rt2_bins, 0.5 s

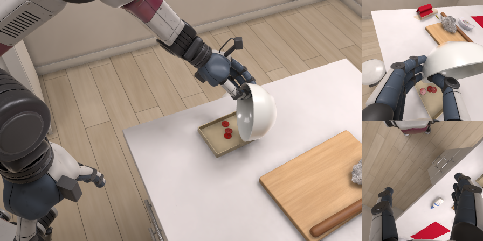R 513 57 292, 0 0 -100, 0 100 0, 126, tips 0 -75 145, 23 74 147, 0 74 147, -23 74 147. L 678 573 116, 77 16 -62, 29 -95 11, 0, tips 0 9 144, 23 0 145, 0 -6 146, -23 -3 146. Camera 753 -86 793, -22 58 -78, 93 37 1

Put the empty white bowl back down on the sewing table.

0 128 128 128 128 128 128 0 128 128 128 128 128 128 128 128 128 128 128 128 136 92 126 81 176 135 255 128 128 128 128 128 128 128 128 128 128 128 128
